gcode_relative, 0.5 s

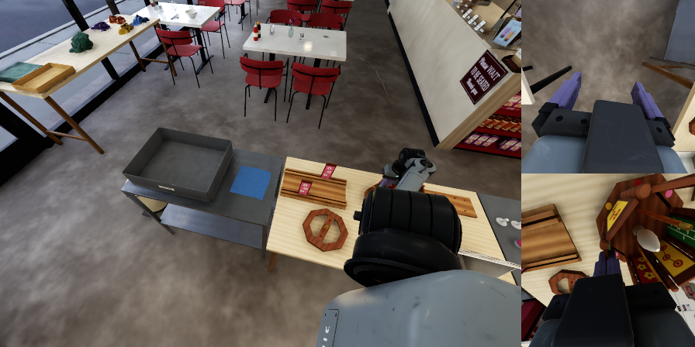R -156 -773 170, 0 0 -100, -99 -13 0, 5. L 277 168 249, 18 0 -98, 0 -100 0, 94. Base. Head -66 55. Camera 189 -66 980, 24 -52 -82, -91 -41 0

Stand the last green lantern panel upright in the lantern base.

T1 G91 G1 X0.6 Y-0.2 Z-0.6 A0.0 B0.0 C0.0 S23.9
